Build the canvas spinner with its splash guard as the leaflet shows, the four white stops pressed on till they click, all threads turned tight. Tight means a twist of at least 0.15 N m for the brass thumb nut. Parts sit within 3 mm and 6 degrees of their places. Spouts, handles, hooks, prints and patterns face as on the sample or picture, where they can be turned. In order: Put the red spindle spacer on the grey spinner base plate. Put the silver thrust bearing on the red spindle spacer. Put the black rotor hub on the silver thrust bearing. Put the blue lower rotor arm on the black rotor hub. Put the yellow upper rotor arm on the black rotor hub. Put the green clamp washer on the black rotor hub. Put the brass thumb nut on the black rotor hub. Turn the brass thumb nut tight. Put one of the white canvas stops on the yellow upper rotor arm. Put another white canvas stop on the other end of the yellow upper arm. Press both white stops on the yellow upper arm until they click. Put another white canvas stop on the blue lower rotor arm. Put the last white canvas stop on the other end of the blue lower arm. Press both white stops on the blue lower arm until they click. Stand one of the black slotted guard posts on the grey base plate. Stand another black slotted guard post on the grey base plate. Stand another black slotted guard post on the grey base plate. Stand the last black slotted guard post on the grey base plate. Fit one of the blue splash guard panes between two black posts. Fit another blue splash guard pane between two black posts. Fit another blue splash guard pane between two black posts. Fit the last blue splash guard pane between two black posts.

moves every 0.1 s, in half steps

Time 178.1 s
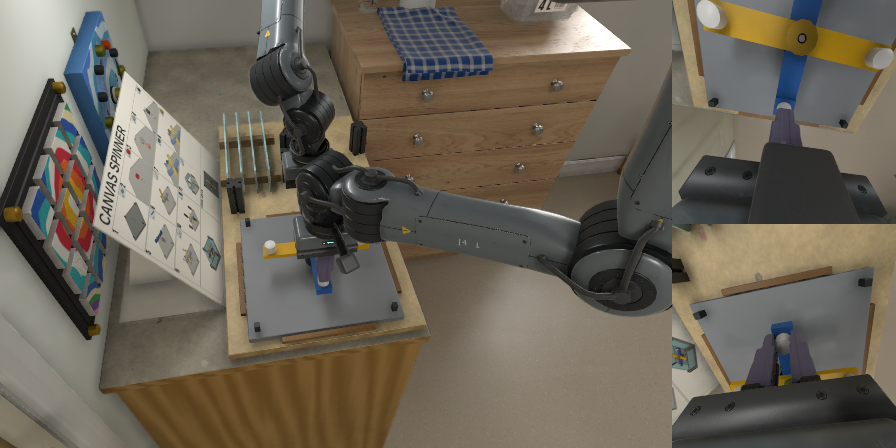C548 R492667411500600500598500518019e482558475 L500664369500600500598500519000e576590323

R500508500
R502508499
hold
R500502500
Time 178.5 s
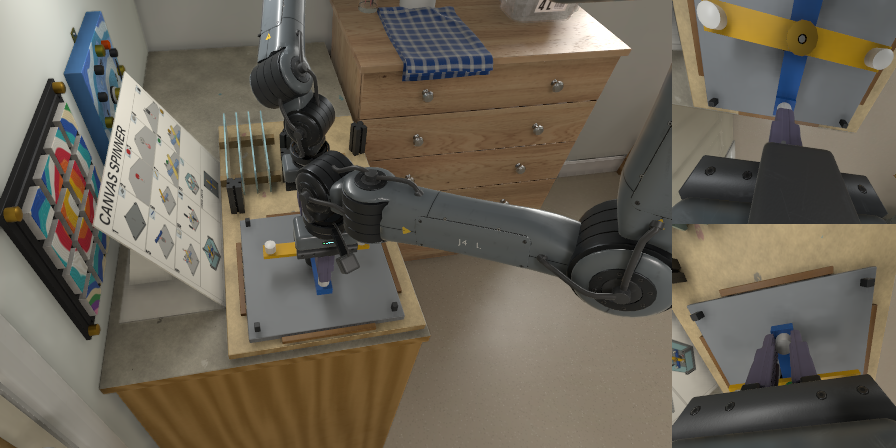C548 R493669411500600500598500518019e482559475 L500664368500600500598500519000e576590323

hold
hold
hold
R500500500500500500510
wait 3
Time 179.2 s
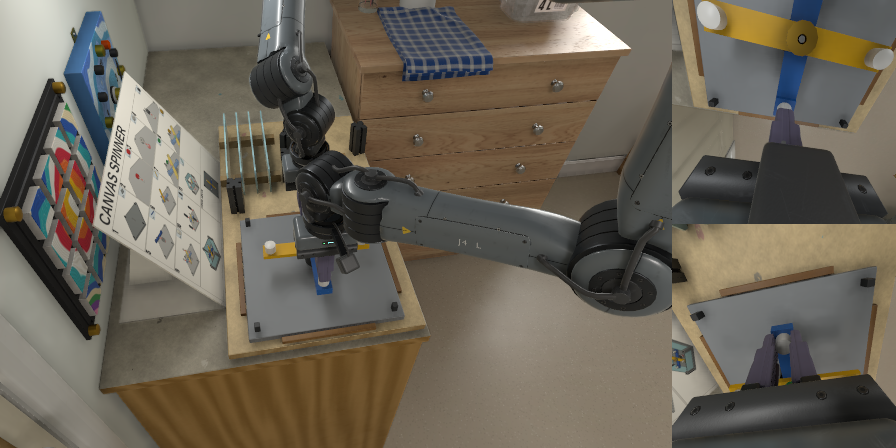C548 R492669411500600500598500518020e482559475 L500664369500600500598500519000e576590323

hold
hold
R500496500
R500486500e493490500
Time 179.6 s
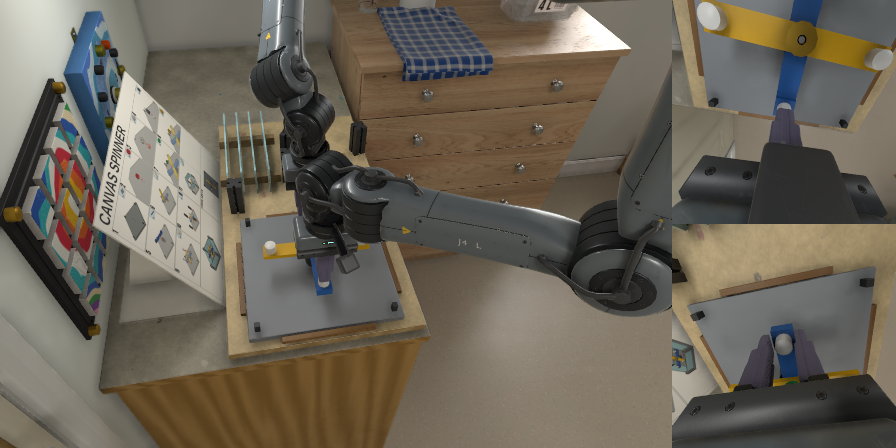C548 R493668411500600500598500518029e482559475 L500664369500600500598500519000e576590323

R500480500
R500478500
R500482500
hold
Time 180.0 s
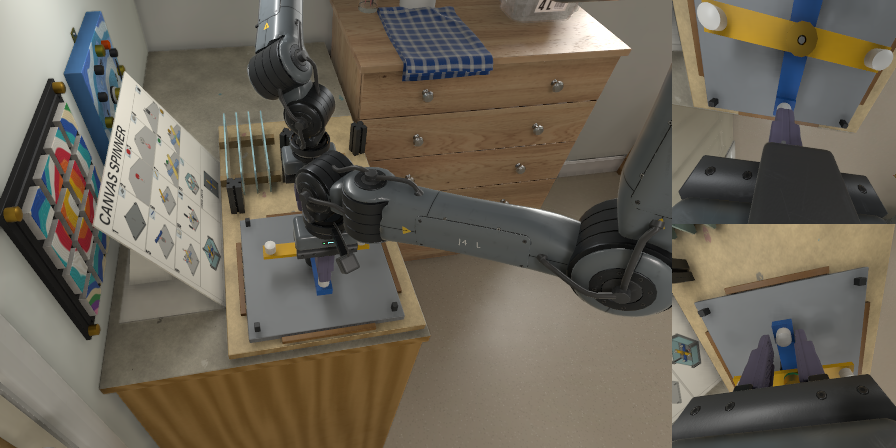C548 R492664411500600500598500518029e481557476 L500664369500600500598500519000e576590323

hold
R502500499500500500471
hold
hold
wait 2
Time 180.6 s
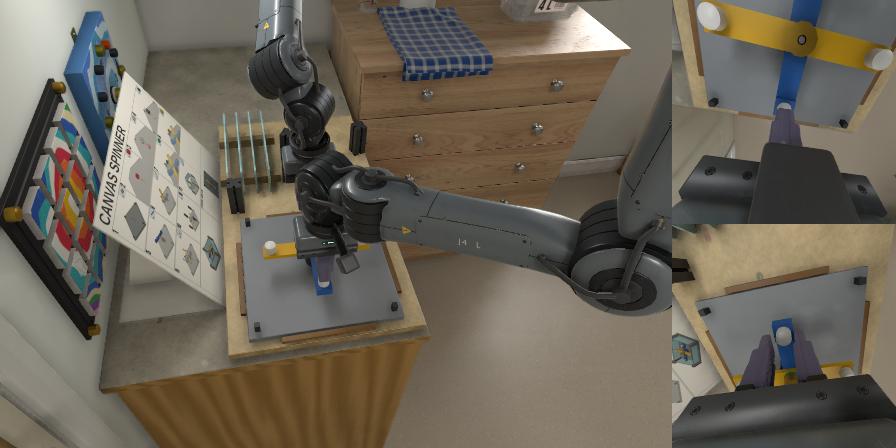C548 R493664411500600500598500518019e481557475 L500664369500600500598500519000e576590323

hold
hold
hold
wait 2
R500504500 L500504500
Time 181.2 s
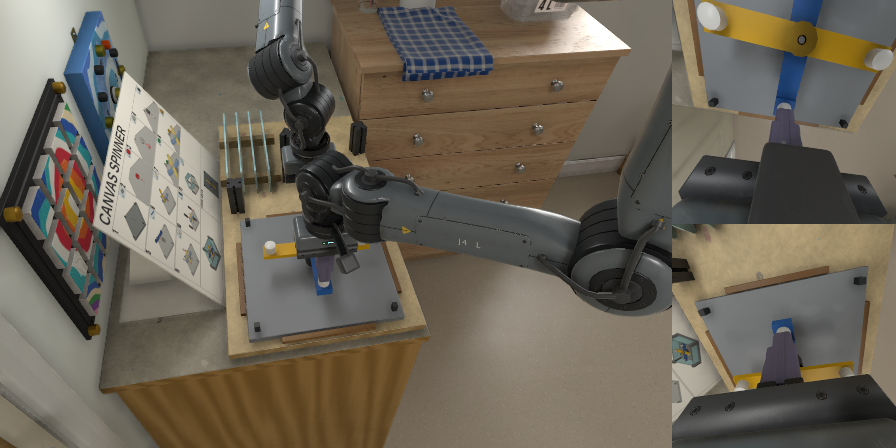C548 R493664411500600500598500518000e481557475 L500664369500600500598500519000e576590323

R500508500 L500508500
R500510500 L500508500
R500510500 L500508500
R500510500 L500510500
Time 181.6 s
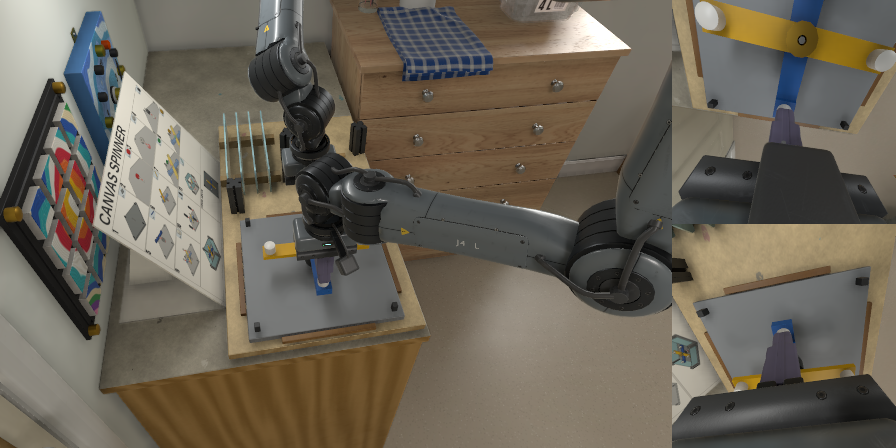C548 R492665411500600500598500518000e481557475 L500665369500600500598500519000e575590323

R500514500 L502514499
R501518502 L503518500
R501520502 L503522500
R502522499 L503526500
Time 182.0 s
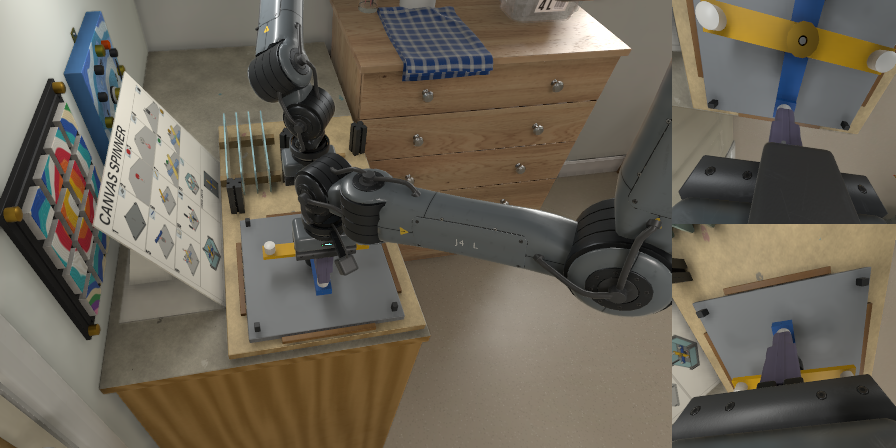C548 R492665411500600500598500518000e481557475 L500665369500600500598500519000e575589323

R502526499 L503528500
hold
hold
R502520499 L504522499
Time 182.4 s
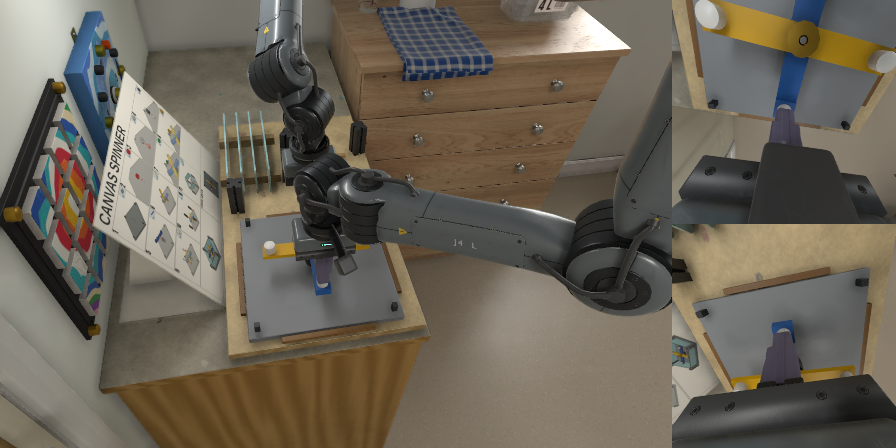C548 R493665411501600500598499519000e481557475 L499665369500600499598500519000e575590323

R500516500 L504516499
R500510500 L504512499
R500506500 L503506500
R500504500
hold
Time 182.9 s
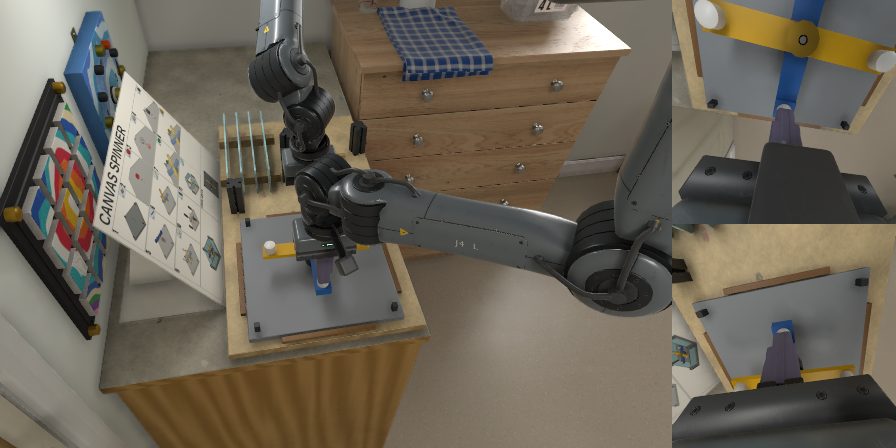C548 R493665411500600500598500519000e481557475 L500665369500600500598500519000e575590323

hold
R497506500 L504504502
R496506498 L506506501
R496504498 L506506501
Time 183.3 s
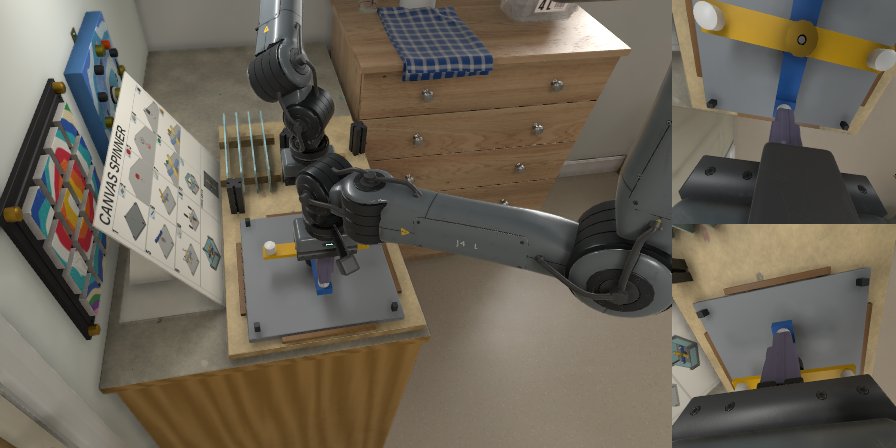C548 R492665411500600500598500519000e481557475 L500665369500600500598500519000e575590323

hold
hold
hold
R500500500 L503500500
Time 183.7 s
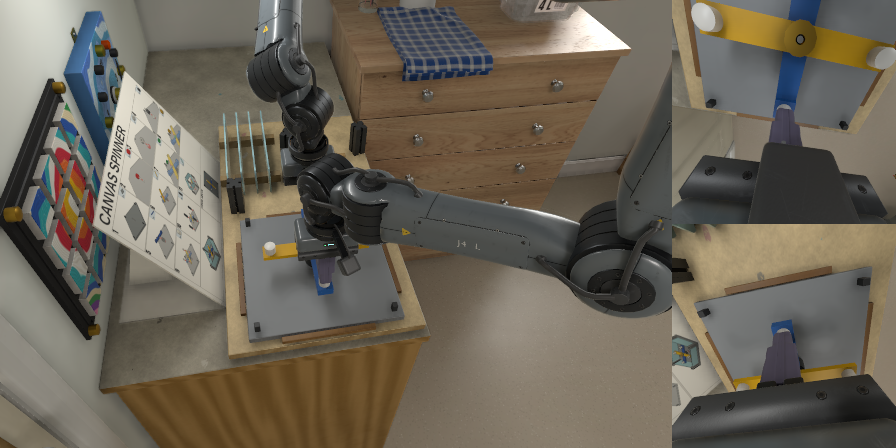C548 R492665411500600500598500518000e481557475 L500665369500600500598500519000e575590323

R500496500 L503496500
R500490500 L500490500
R499488498 L499490498
L500494500
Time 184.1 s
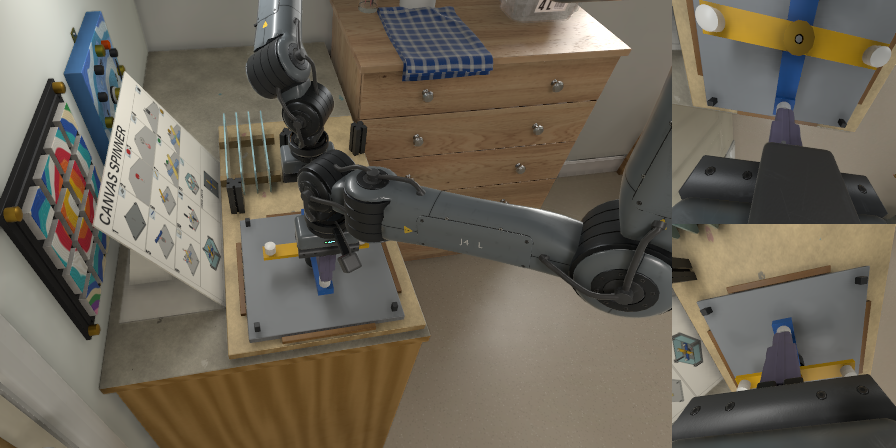C548 R492663410500600500598500518000e481557476 L501663369500600500598500519000e576590323

hold
hold
hold
R501490502 L499488498
R502476506 L499474496
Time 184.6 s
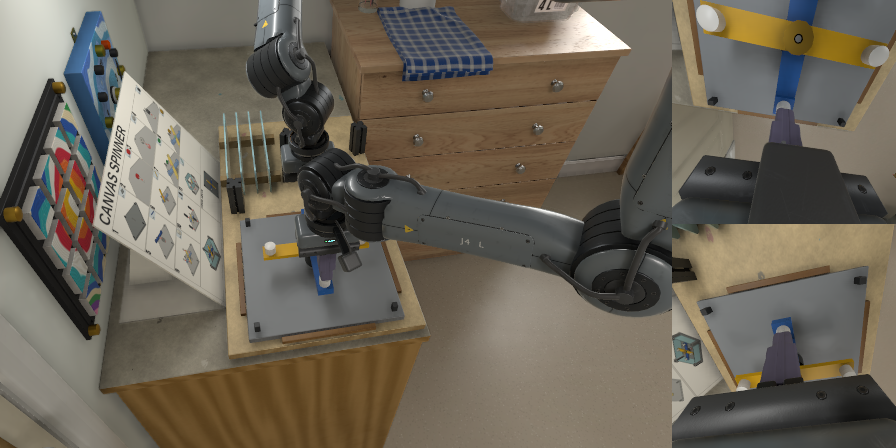C548 R492662411500600500598500518000e480556476 L501662368500600500598500519000e577590323

R504464517 L502464482
R513460532500500500510e495474535 L505460462501500504500
R521472554500494500509 L506474439496500512500
R527486574500488500515 L505490421495500521500
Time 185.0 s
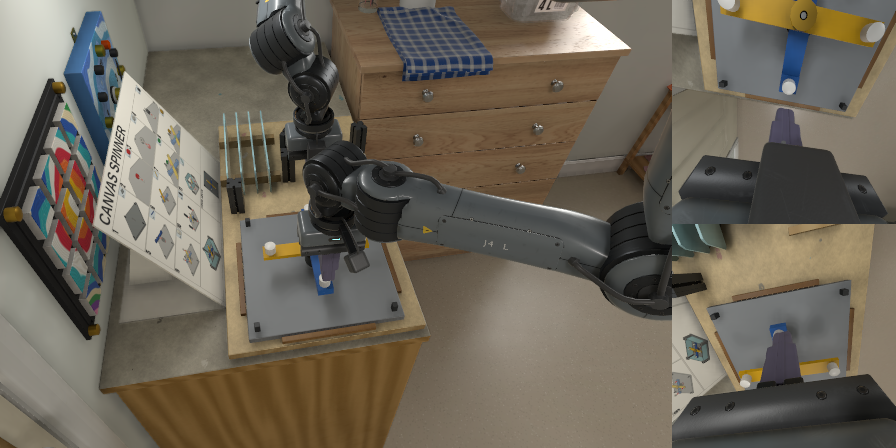C548 R495655418500600500598500520003e480551484 L501655361495600499598505519000e583588319

R533496585500488500500 L505498403496500522500
R537500591500488500512 L508500397496500522500e551464413
R539500593500488500500 L508500394496500522500e547456411
R537500594500488500507 L509500395496500522500e540448411
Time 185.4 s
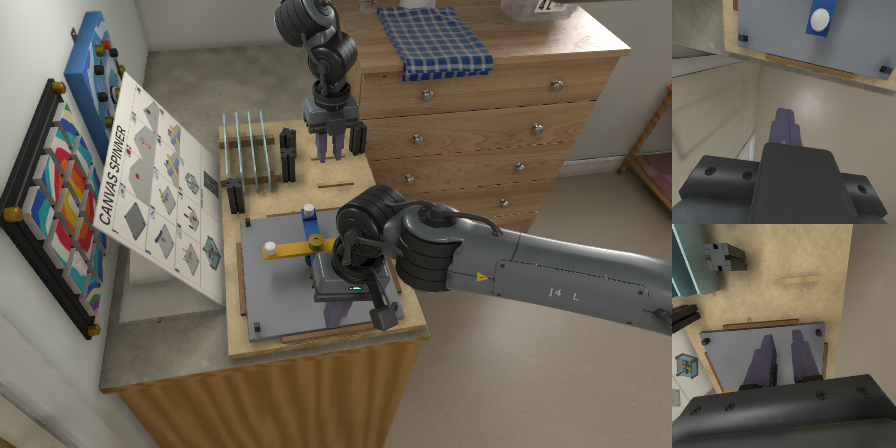C548 R501654435500600500596500528022e488545503 L503654341480598496596520518000e593581300

R534500593500488500500 L507500402496500522500e534446420
R537500594500488500506 L506500415497500520500e527450434
R537500594500488500500 L505500438498498514500
R537500594500488500507 L501498460499498508500
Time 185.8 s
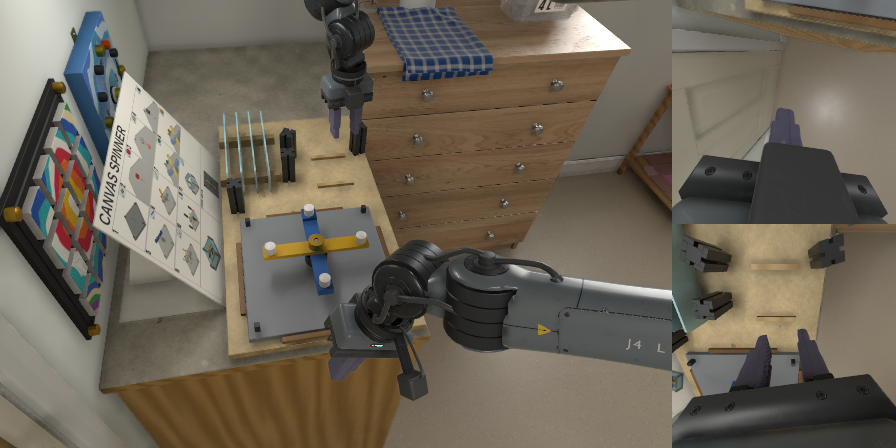C548 R509654456500600500593500537035e501535519 L505654321466594494592535518000e600570286

R535500595500488500500 L501500484
R534502586500488500505 L499500496
R526510572500490500500
R521520554500492500500
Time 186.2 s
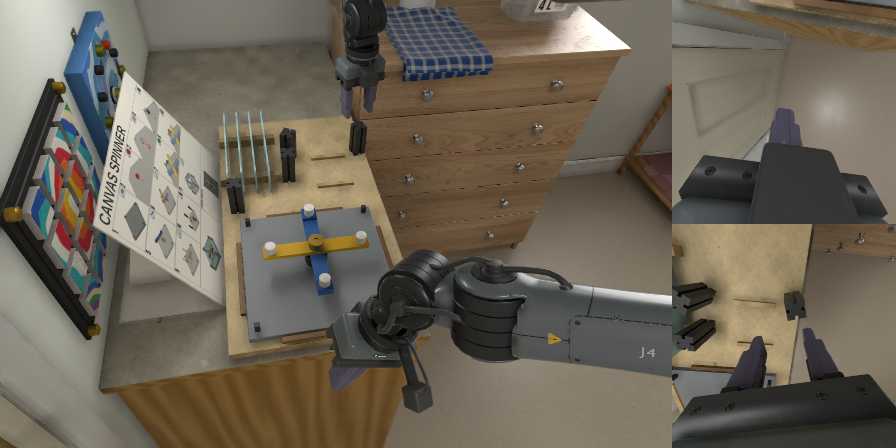C548 R517654476500600500589500545046e513526528 L505654318463593494591537518000e600569284

R513534535
R509544520
R503540508
R500528503
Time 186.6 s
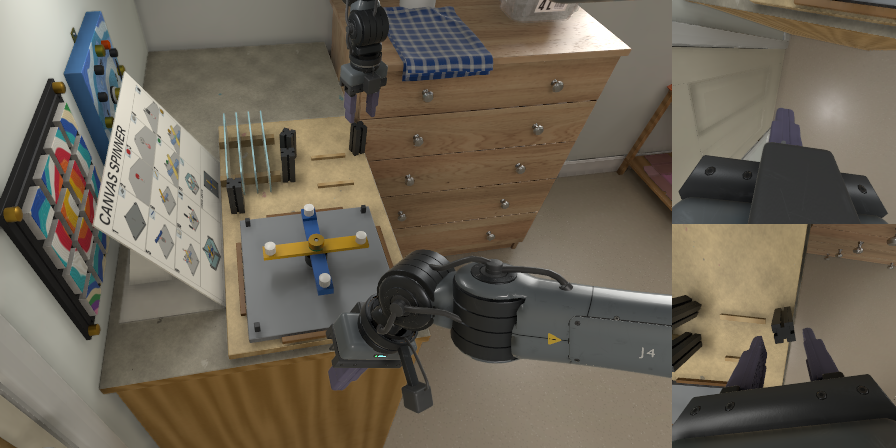C548 R519662483500600500588500547046e513529527 L505654317463593493591537518000e600569284

R500514500
hold
hold
hold
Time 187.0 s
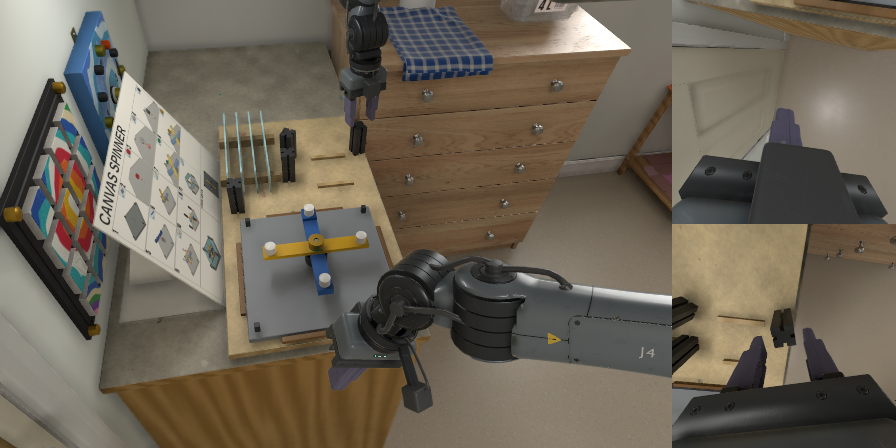C548 R519665483500600500588500547046e512531526 L505654318463593493591537518000e600569284

R497510500
R497520500500502500500
R499530498
R502534499
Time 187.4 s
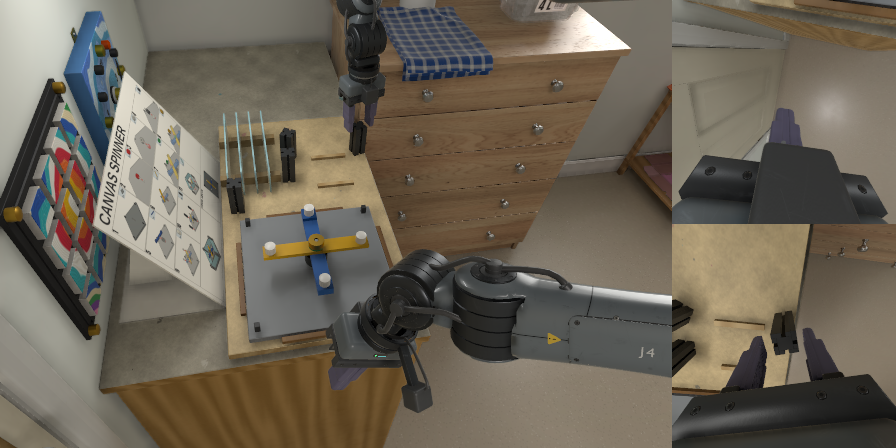C548 R519670483500600500589500546046e511534525 L505654318463593493591537518000e600569284

R502530499
R500522500
R501512502
R500504500
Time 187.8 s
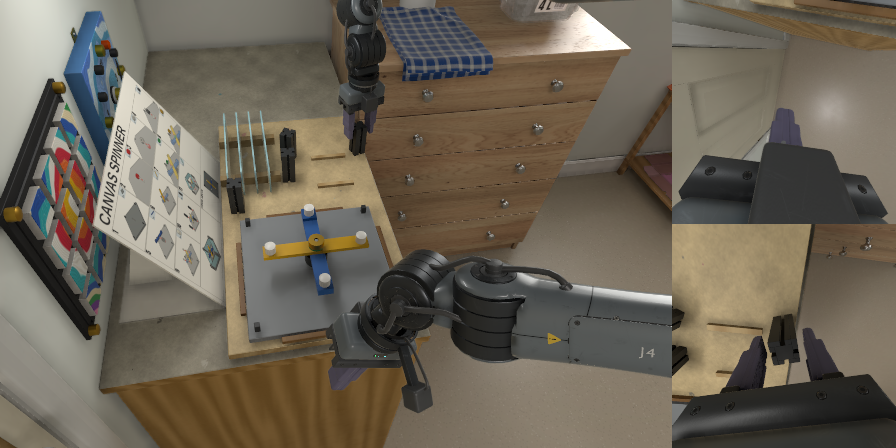C548 R519674483500600500589500546046e509538522 L505654318463593493591537518000e600569284

hold
R500500500500500500460
R500500500500500500460
R500500500500500500460
hold
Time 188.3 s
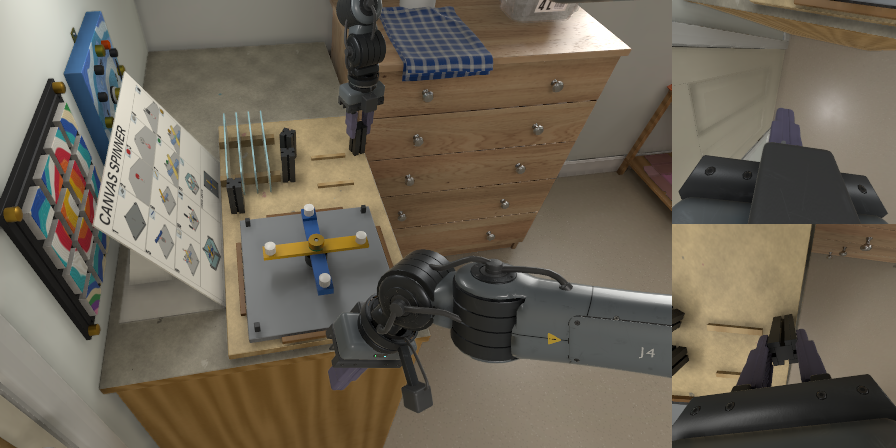C548 R519674483500600500589500546030e509538522 L505654318463593493591537518000e600569284

R500500500500500500469
hold
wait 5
R500488500
R500472500
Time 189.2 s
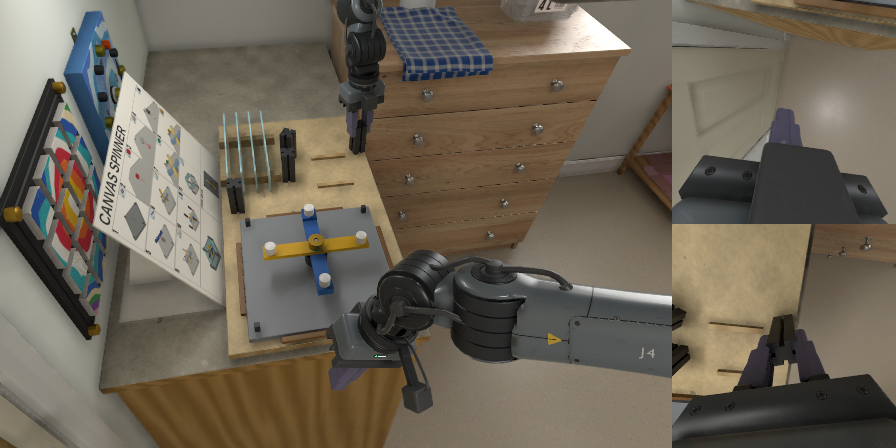C548 R519672483500600500589500546030e510537523 L505654317463593493591537518000e600569284

R499452498
R497440492
R492436481
R488442472
